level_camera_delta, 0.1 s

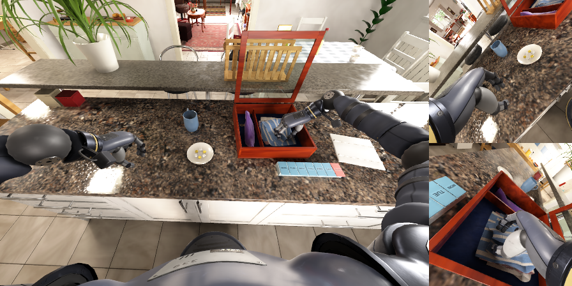R 333 515 448, -4 100 0, -100 -4 0, 38, tips 15 21 124, 24 74 126, 7 73 125, -10 40 66, -22 39 60. L -256 395 248, 0 100 0, -33 0 -94, 30, tips 15 -24 124, 24 -69 125, 7 -69 125, -10 -40 66, -22 -39 60. Base. Head -6 52. Camera 548, 0 78 62, 100 0 0

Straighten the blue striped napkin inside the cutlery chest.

R497502500500500500542t500475500i500520500m500521500r500500500l500500500 L500500500500500500499t500500500i500499500m500500500r500500500l501499499
